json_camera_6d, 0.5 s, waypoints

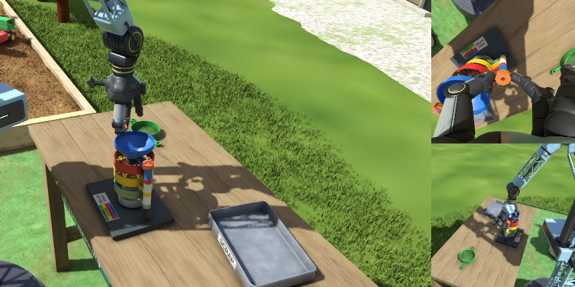R -279 -49 1305, -11 85 52, 5 -52 85, 29, tips 0 -29 175, 30 117 163, 0 24 178, -30 107 171. Base. Camera 1652, 12 -85 -52
{"arm": {"position": [-0.279, -0.049, 1.305], "rotation": [-0.992, -0.121, -0.018, 0.047, -0.517, 0.855], "gripper": 0.029, "thumb": [0.000, -0.029, 0.175], "index": [0.030, 0.117, 0.163], "middle": [0.000, 0.024, 0.178], "ring": [-0.030, 0.107, 0.171]}, "base": [0.000, 0.000, 0.000]}

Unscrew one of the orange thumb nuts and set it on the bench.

{"arm": {"position": [-0.279, -0.048, 1.304], "rotation": [-0.476, -0.504, 0.720, 0.872, -0.163, 0.462], "gripper": 0.033, "thumb": [0.000, -0.032, 0.175], "index": [0.030, 0.121, 0.160], "middle": [0.000, 0.025, 0.178], "ring": [-0.030, 0.114, 0.166]}, "base": [0.000, 0.000, 0.000]}
